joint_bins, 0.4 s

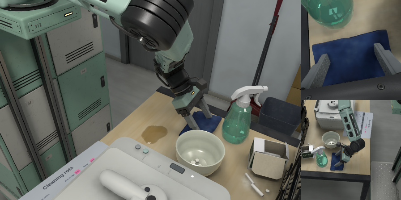R joints 3 94 42 113 28 -72 137, 636 112 26, 60 3 -80, 5 -100 0, 80. Torso joints 824. Camera 851 -505 606, -44 65 -61, 82 57 1

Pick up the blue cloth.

127 131 127 125 126 129 129 185 128
